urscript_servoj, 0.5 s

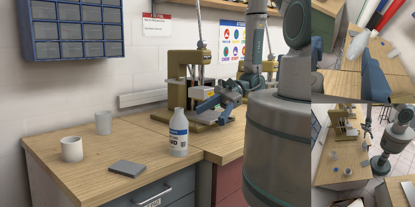R joints 41 58 123 68 69 -16, 406 -42 147, 29 89 -36, 95 -21 24, 90. Torso joints 324. Camera -180 662 380, 75 -63 -22, -65 -76 -1
servoj([0.7120, 1.0110, 2.1453, 1.1785, 1.2004, -0.2799])
rq_move(0)
set_torso([0.324])

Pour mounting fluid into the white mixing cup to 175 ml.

servoj([0.7646, 1.2073, 2.1319, 1.3715, 1.3176, -0.2628])
